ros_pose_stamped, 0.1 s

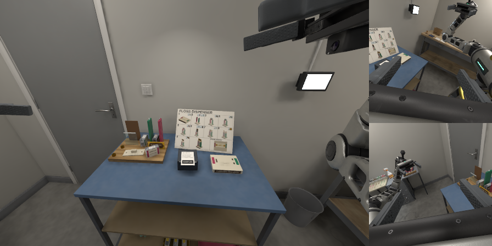R 300 -158 613, 48 85 -23, 86 -50 -5, 110. L 375 247 496, 7 -98 -16, -99 -8 7, 110. Base. Head -13 25. Camera 130 -20 576, 88 -20 -43, -22 -98 0
right_pose: {position: {x: 0.3000, y: -0.1578, z: 0.6134}, orientation: {x: -0.687, y: -0.375, z: -0.529, w: 0.327}}
right_gripper: {position: 0.1100}
left_pose: {position: {x: 0.3749, y: 0.2468, z: 0.4957}, orientation: {x: 0.577, y: -0.499, z: 0.456, w: 0.458}}
left_gripper: {position: 0.1100}
base: {forward: 0.0000, left: 0.0000, turn_left: 0.000}
head: {pan: -0.218, tilt: 0.444}

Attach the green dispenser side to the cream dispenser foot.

right_pose: {position: {x: 0.2999, y: -0.1575, z: 0.6137}, orientation: {x: -0.687, y: -0.375, z: -0.529, w: 0.327}}
left_pose: {position: {x: 0.3748, y: 0.2471, z: 0.4960}, orientation: {x: 0.577, y: -0.499, z: 0.456, w: 0.458}}
base: {forward: 0.0000, left: 0.0000, turn_left: 0.062}
